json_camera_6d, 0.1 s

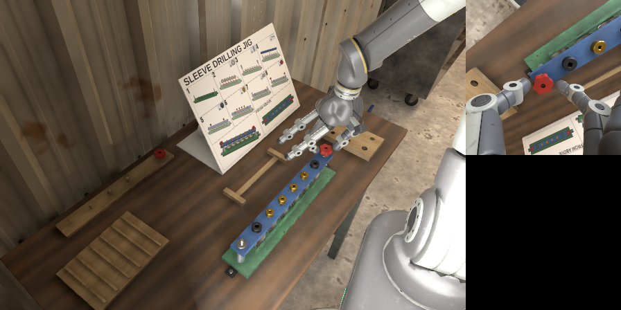R 257 -26 1008, -8 71 70, -96 13 -23, 40, tips 0 -33 176, 30 124 157, 0 30 178, -30 125 157. Base. Camera 816, 2 -70 -72
{"arm": {"position": [0.257, -0.026, 1.008], "rotation": [0.253, 0.698, -0.670, -0.964, 0.125, -0.234], "gripper": 0.040, "thumb": [0.000, -0.033, 0.176], "index": [0.030, 0.124, 0.157], "middle": [0.000, 0.030, 0.178], "ring": [-0.030, 0.125, 0.157]}, "base": [0.000, 0.000, 0.000]}

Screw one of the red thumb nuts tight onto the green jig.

{"arm": {"position": [0.257, -0.025, 1.008], "rotation": [0.658, 0.548, -0.516, -0.750, 0.418, -0.513], "gripper": 0.040, "thumb": [0.000, -0.033, 0.176], "index": [0.030, 0.124, 0.157], "middle": [0.000, 0.030, 0.178], "ring": [-0.030, 0.125, 0.157]}, "base": [0.000, 0.000, 0.000]}
